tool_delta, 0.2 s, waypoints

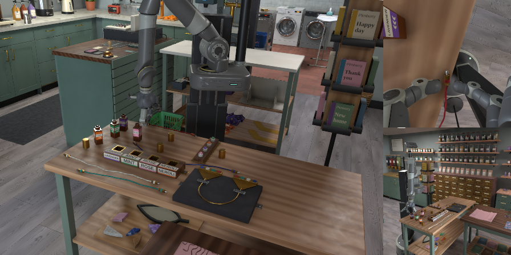R -193 728 1597, 2 99 10, 18 -10 98, 20, tips 0 -23 158, 30 123 159, 0 20 160, -30 123 159. Base. Camera 746, 2 42 91, 100 -5 0

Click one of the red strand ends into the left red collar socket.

R500499505500500500499t500500500i500502498m500500500r500502498 B500500500
